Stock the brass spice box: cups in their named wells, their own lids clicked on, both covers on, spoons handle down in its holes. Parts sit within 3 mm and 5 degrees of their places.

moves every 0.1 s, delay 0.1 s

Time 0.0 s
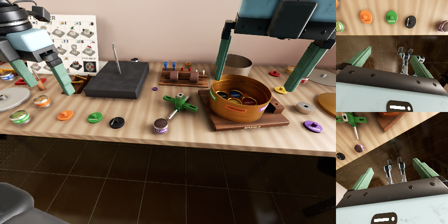C542 R538531309500600501595500469110e592496257 L428547328499600500595501468110e373498275 E518543

hold
R500498500 L500498500
R500492500e501504505 L500492500e501490498
R500485499e501504508 L500485499e502481496
R500479499501500500500e499498507 L500479500501500500500e502476495
R500475499e496493506 L500475500e503474495
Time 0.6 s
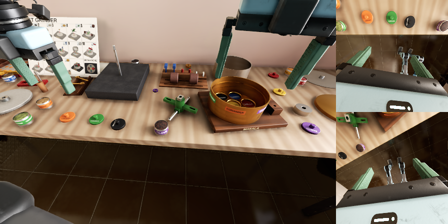C542 R539530310500600501595500469110e592500260 L428546329499600500595501468110e373498275 E518543

R499476500e496489504 L500476500e502475496
R500478500e496487502 L500478500e502476497
R500479500e497486501 L500479500e502477497
R500481500e497486500 L500480499500500500500e501478497
R500481500e497485500 L500480500e501478497
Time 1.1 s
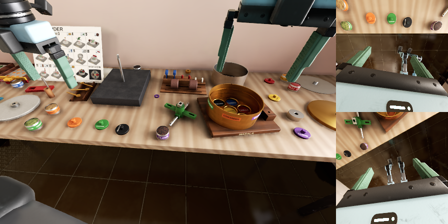C542 R539528313500600501595500469110e592506264 L429544332499600501595501468110e376496276 E518543

R500480500e497484500 L500480500e501477497
R500480500e497483499 L500480500e501476497
R500480500e497483498 L500480500e502475497
R500480499e496483498 L500480500e502475497
R500480500e496483498 L500480500e502475497
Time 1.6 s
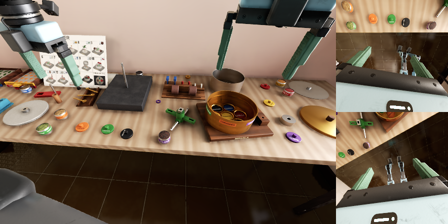C542 R541529317500600501595500469110e591508268 L431546336500600501595501468110e379494279 E518543

R500483501e496484498 L500482500e502475497
R500488501e497487498 L500488501e503476499
R501496502499500500500e498494499 Le502484501
R501502502e499502501 L500501501499500500500
hold
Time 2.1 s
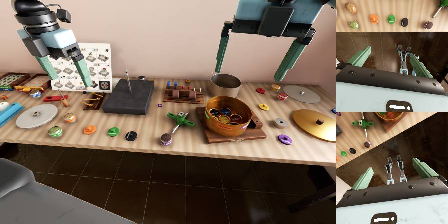C542 R543535323500600501595500469110e592513273 L433551342499600500595501468110e382495284 E518543

hold
hold
hold
R507502496500500500460e509496494
R516506492500500500460e520494487
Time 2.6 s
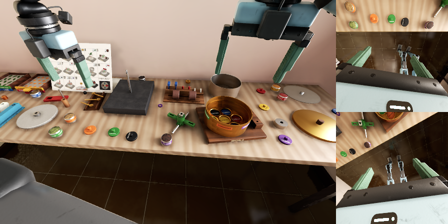C542 R543535323500600501595500469109e592514273 L433551342500600500595500468110e382494284 E518543

R528511486500500500460e532492479
R537515481500500500472e538490470 Le501499500
R542516478e540488463
R543518478e537491462
R543518478e534500465
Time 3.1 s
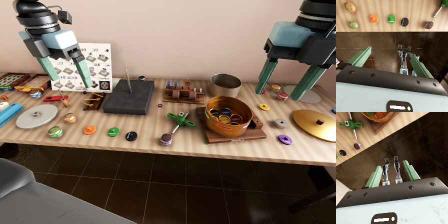C542 R561542314500600501595500469059e608510260 L433551342500600500595500468110e382494284 E518543

R542518478e532509468
R543520478e530516470
R543517479e528517468
R543519478499501500500e525516467
R543518478
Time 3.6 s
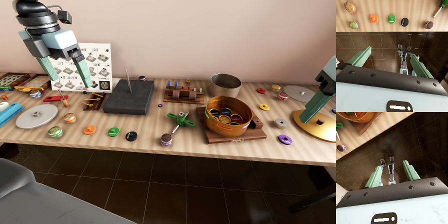C542 R584553302500600501595500469059e625515241 L433551342500600500595500468110e382494283 E518543

R543517478
R543519478
R543518479
R543518479
R543518478
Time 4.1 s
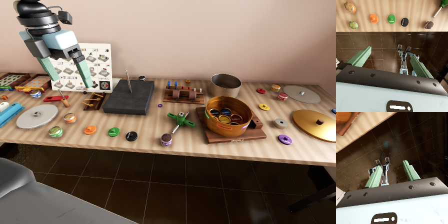C542 R610564289500600500595500468059e637527218 L433551342500600500595500468110e382494284 E518543

R543518478
R543519478
R542519479
R542518479
R539516480
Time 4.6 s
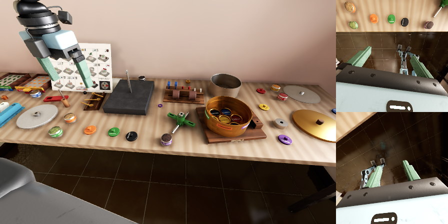C542 R633574277500600500595500468059e640535201 L433551342500600500595500468110e382494284 E518543

R531513484
R520509490
R510504495
hold
hold
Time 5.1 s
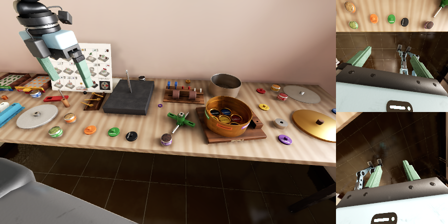C542 R643579272500600500595500468059e639537195 L433551342500600500595500468110e382494284 E518543

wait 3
L499500500
L495499501500499500500
L490499501501498500500
L485499501502497500500
L480499500502496500500
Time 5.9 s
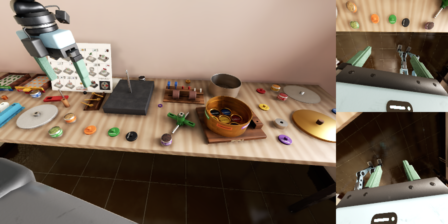C542 R643579272500600500595500468059e639537195 L430551342500600501595501470110e379496282 E518543

R500500500 L476499500501495500500e488507488
Re500497500 L472499499501495500500e487508487
L469501499502495500500e484512486
L468503498502494499500e483515485
L467507497501494499500e483518486
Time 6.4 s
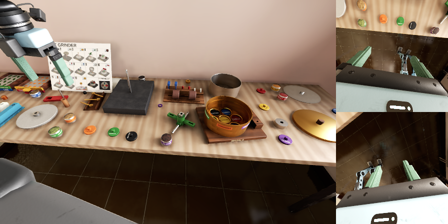C542 R643578272500600500595500468059e639536195 L417550342500600504597501478110e373500276 E518543

L468509496500494499500e483521487
L470511496500495498500e483524489
L473516496499496498500
L477518496499496498500
L481521497499497498500e489531497
